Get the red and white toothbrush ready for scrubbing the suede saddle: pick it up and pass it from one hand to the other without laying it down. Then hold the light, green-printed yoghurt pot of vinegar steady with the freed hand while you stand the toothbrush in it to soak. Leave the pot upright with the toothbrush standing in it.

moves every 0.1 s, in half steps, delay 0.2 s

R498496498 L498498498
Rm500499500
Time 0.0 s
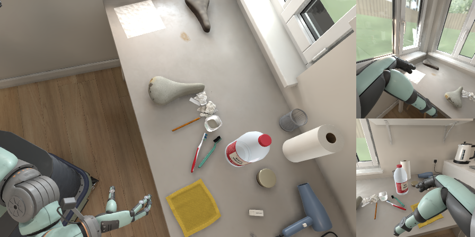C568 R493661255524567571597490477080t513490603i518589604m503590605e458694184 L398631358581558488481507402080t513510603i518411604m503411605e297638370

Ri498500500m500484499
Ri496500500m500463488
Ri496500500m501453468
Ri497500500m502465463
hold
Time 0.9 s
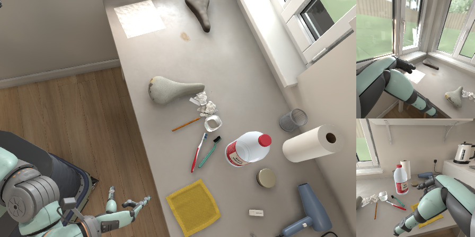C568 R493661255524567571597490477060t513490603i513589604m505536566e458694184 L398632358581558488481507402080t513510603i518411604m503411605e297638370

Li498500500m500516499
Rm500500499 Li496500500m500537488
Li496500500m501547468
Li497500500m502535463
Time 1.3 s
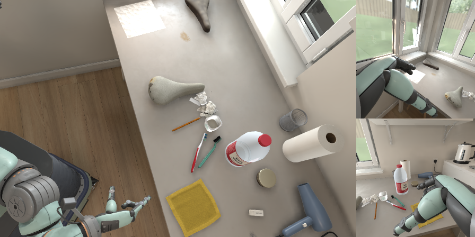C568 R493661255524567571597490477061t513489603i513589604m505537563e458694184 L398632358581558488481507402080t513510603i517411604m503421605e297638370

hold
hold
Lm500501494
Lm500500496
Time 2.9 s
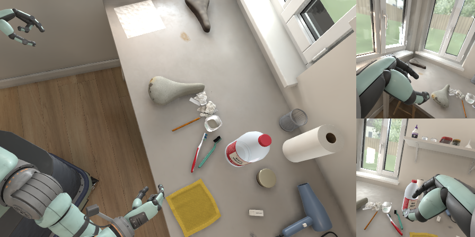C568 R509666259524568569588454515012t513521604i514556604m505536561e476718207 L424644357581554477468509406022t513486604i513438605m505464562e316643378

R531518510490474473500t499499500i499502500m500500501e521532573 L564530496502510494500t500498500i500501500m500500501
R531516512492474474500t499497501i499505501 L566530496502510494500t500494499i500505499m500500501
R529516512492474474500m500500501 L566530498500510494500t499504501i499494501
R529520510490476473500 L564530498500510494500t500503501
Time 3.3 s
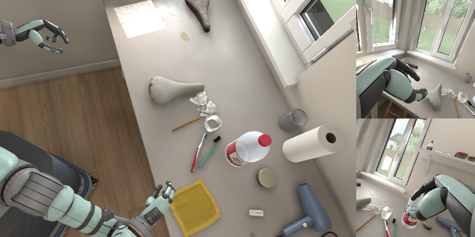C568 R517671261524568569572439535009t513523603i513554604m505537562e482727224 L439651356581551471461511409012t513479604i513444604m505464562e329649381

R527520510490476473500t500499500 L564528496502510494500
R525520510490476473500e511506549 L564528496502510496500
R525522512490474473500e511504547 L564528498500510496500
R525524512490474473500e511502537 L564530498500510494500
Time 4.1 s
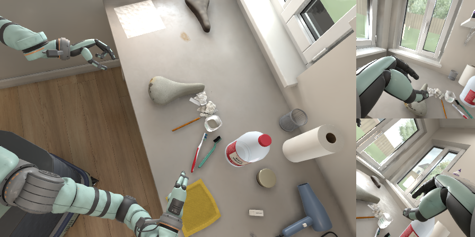C568 R530682268524568569524427564016t512519605i513560605m505537562e486731243 L469665355579546459448514416018t513482605i513440605m505464562e353664380

R521528513490476473500e504496498 L562526498500510494500
R521528513490476473500e503494492 L554522498502508494500
R519528515490474475500e501492482 L538516499500506496500
R519528515490474475500e503490482 L522508499
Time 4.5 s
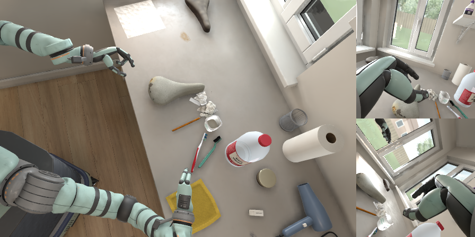C568 R535689271524568569495429571016t512519605i513560605m505537562e487730244 L484672354577544453441517421018t513482605i513440605m505464562e365671375

R519530513492476472500e505488484 L510502499
R519532513492476472500e507488487 L502498500500500498500
R517534515490474473500e509484487
R517534515490474473500e509480483
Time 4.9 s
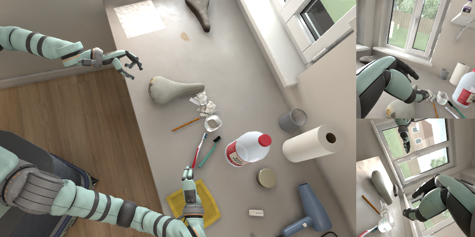C568 R540697274524568570468438571016t512519605i513560605m505537562e487728239 L489674354576543451440517422018t513482605i513440605m505464562e370673372

R517534515490476473500e509478483 L496496498
R515534515490476473500e511478491
R515536515490476473500e514476493
R515536515490474475500e514474493
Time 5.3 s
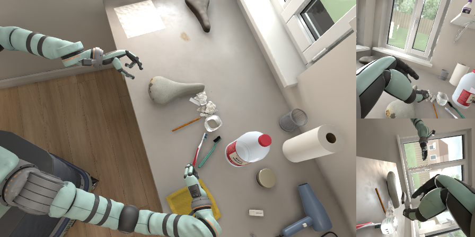C568 R545705278524568570442452566016t512519605i513560605m505537562e489724235 L489674354576542451440517422018t513482605i513440605m505464562e370673372

R513538515490474475500e516474501
R513538515490476473500e515476507
R513538517490476473500e515476513
R511540517490476473500e515480515
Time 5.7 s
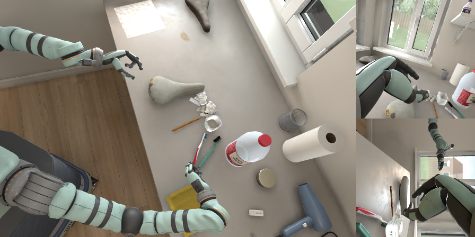C568 R549715281523568570422470555016t512519605i513560605m505537562e492718233 L489674354576542451440517422018t513482605i513440605m505464562e370674372

R509536515490476475500e515480515
R509528511492478476500e513480515
R505518508493484480500e511486513
R500510504491490487500
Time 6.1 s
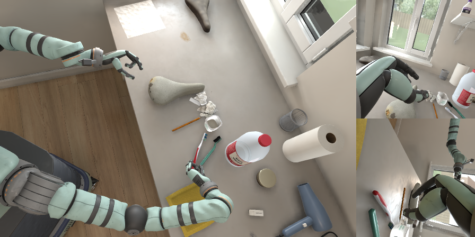C568 R552724285524568569409490541016t512519605i513560605m505537562e495713235 L489674354576542451440517422018t513482605i513440605m505464562e370673372

R498502502493494492500
R498496500
hold
hold
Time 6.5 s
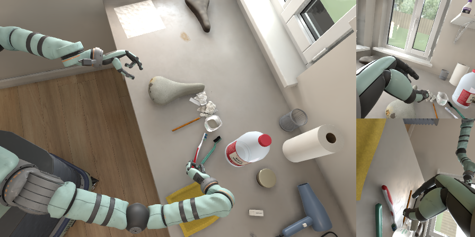C568 R553727286524569568406500534016t512519605i513560605m505537562e496711237 L489674354576542451440517422018t513482605i513440605m505464562e370673372

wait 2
R494494498 L494496498
L494494496
R494494498
hold
L496496498
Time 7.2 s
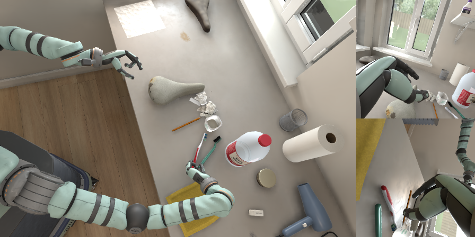C568 R552726286524569568406500534016t512519605i513560605m505537562e496711236 L489674354576542451440517422018t513482605i513440605m505464562e370673372

hold
R498496502
R501502508
R503512516
R510524527
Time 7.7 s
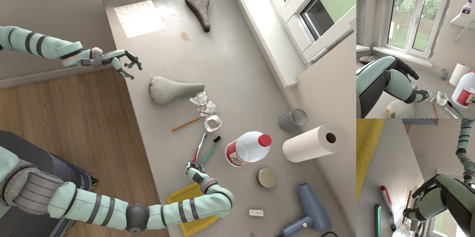C568 R552726286524569568406500534016t512519605i513560605m505537562e496711236 L489674354576542451440517422018t513482605i513440605m505464562e370673372

R514534535
R513536537
R510534533
R505528522 L496496498
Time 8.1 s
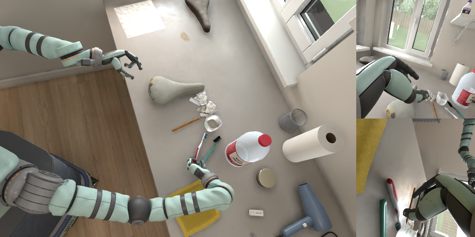C568 R555732292524569568406500534016t512519605i513560605m505537562e497712244 L489674354576542451440517422018t513482605i513440605m505464562e370673372

R501520512
R499512508
R498506504
R498502500
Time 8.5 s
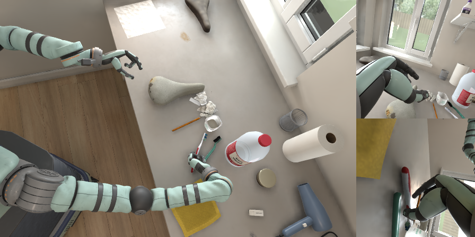C568 R557739298524569568406500534016t512519605i513560605m505537562e498712251 L489674354576542451440517422018t513482605i513440605m505464562e370673372

R496498498
Rt501500500
hold
hold
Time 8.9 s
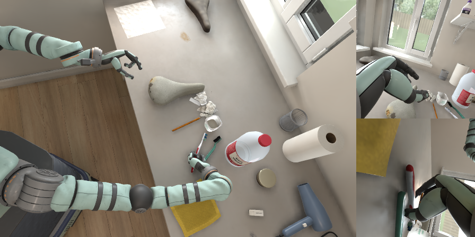C568 R557741298524569568406500534016t512519604i512560605m505537562e498712252 L489674354576542451440518422018t513482605i513440605m505464562e370673372

Rt501504500i500496500 L500494498502500500500
Rt501505500i500495500 L502494498
Rt501505500i501494500 L500494498
Rt501505500i501494500
Rt501505500i501493500 L498496500
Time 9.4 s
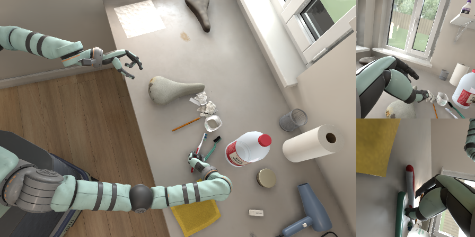C568 R557741298524569568406500534013t512522605i512557606m505537562e498713252 L489674354576543451440518422018t513482605i513440605m505464562e370673372

Ri501492500
Rt500504500i501492499
Rt500505500i501491499
Ri501491499
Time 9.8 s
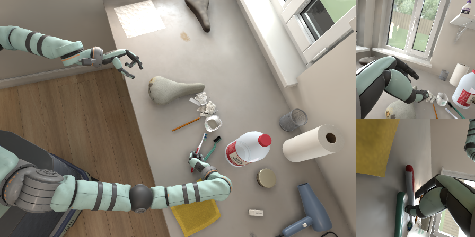C568 R557741298524569568406500534005t512526605i513553607m505537562e498712252 L489673354576543451440518422018t513482605i513440605m505464562e370672372

Rt500505500i501491499
Rt501504498i502492497
R498498498t502512495i503485494m500500498
R498490498t503518492i504479490m500500497
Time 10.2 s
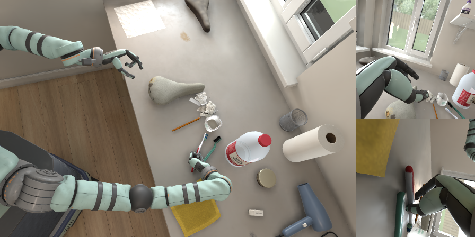C568 R557741298524569568406500534001t512529605i513549607m505537562e498712252 L489673354576543451440518422018t513482605i513440605m505464562e370672372

R496478498t503519492
R496456498t502516494i503483493m500500497
R494436498t501510497i501489496
R492428503500502502500t501508498i501491497m500500497
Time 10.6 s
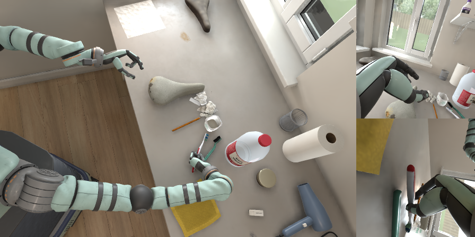C568 R558738298524569568406500534000t513530604i514547606m505537560e499712252 L490674354576543451440518422018t513482605i513440605m505464562e370672372

R488434507498504506500
R481452511497510514500m500500497
R475470518497514520500t502510496i502490496
R472476524498518524500t502512496i502488496m500500498
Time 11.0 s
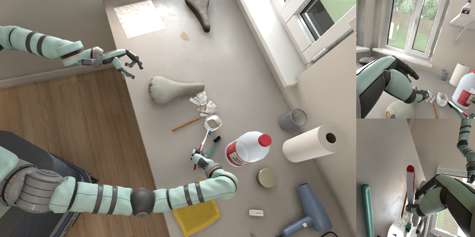C568 R556725300524571566407497537000t512529604i513547606m505537556e500708249 L490673354576543451440518422018t513482605i513440605m505464562e370672372

R466476528496520528500t502514495i503486494m500500498e494518504
R464474530494522530500t501512496i502488495m500501498
R466474530496522530500t502514495i502486494
R466476528496522530500t502516495i502484494
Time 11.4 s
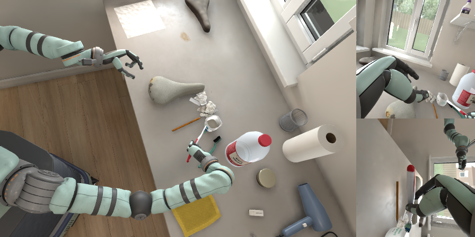C568 R550720305518578560415481550000t513530604i515547606m505537554e499711247 L490673354576543451440518422018t513482605i513440605m505464562e370672372

R466476528496520530500t503517494i503483493
R466476530496520530500t503519493i502480491
R466476530494522528500
R466474528494522528500
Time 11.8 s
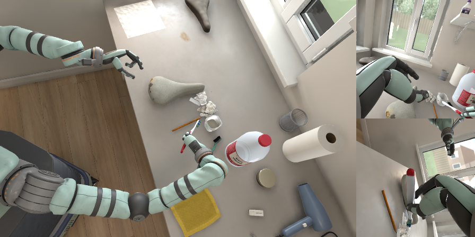C568 R543716312509583554431466564000t512530604i515547606m505538553e497714245 L490673354576543451440518422018t513482605i513440605m505464562e370672372

R466474528496522530500
R468476528496522530500
R468476528496520530500
R466476530496520530500e499508508
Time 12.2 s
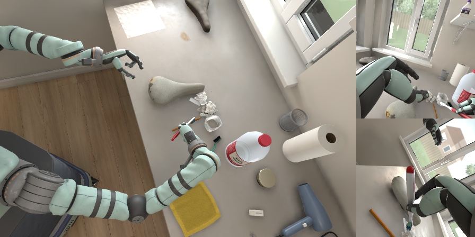C568 R535711318499587549453456576000t512530604i514547606m505538553e496715244 L490673354576543451440518422018t513482605i513440605m505464562e370672372

R466476528496522528500
R466476528496522528500
R468476528494522530500t505518492
R468476528494522530500
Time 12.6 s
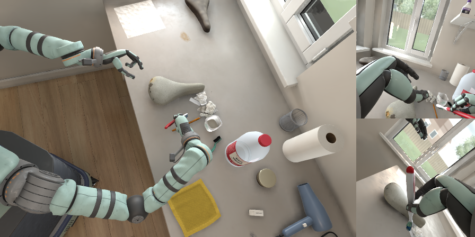C568 R528707325487587547477451584000t512530604i514547606m505538553e496716244 L490673354576543451440518422018t513482605i513440605m505464562e370673372

R466476528496520530500
R466476528496520530500
R468478528494522528500
R468476528494522528500
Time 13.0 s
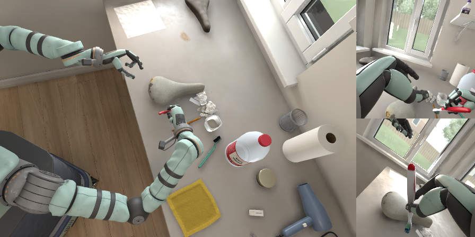C568 R521702332474585546502453588000t514530604i514547606m505538553e496715242 L490673354576543451440518422018t513482605i513440605m505464562e370672372

R466476526496522530500e504492506
R466478526496522530500
R466476528496522530500
R466476528494522528500
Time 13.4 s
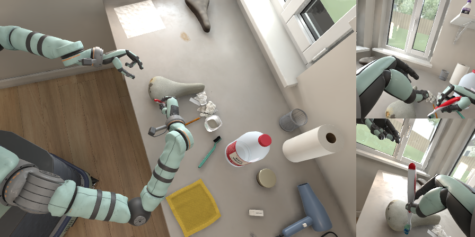C568 R514698338463580547527461588000t514530604i514547606m505538553e497712242 L490673354576543451440518422018t513482605i513440605m505464562e370672372

R466478526494522528500
R470478524496520528500
R473480522498518524500
R479484515497514518500
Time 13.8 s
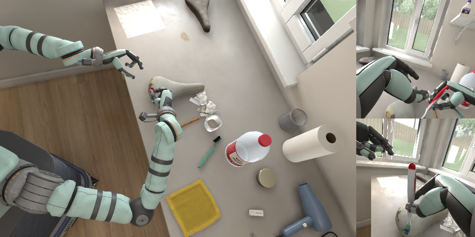C568 R506693345455573551549473583000t514530604i514547606m505538553e499706242 L490673354576543451440518422018t513482605i513440605m505464562e370672372

R485488509499508512500
Rt502515495i502483493
R496496500t502509498i501489496
R498498498500500500500t502508498i500490496
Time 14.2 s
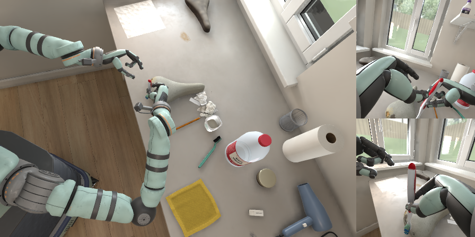C568 R503691348450568554559481579000t514530604i514547606m505538553e501702242 L490673354576543451440518422018t513482605i513440605m505464562e370672372

hold
R496496498i500491497 L498498496502500500500
L505502490504500502500
L517508481504500504500
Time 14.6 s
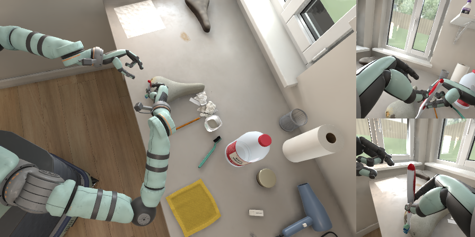C568 R503691348450568554559481579001t514529605i514547606m505538553e501702242 L490673354576543451440518422018t513482605i513440605m505464562e370672372

L528512472504498506500
L532514468504498506500
L528516474504500504500
L521512483
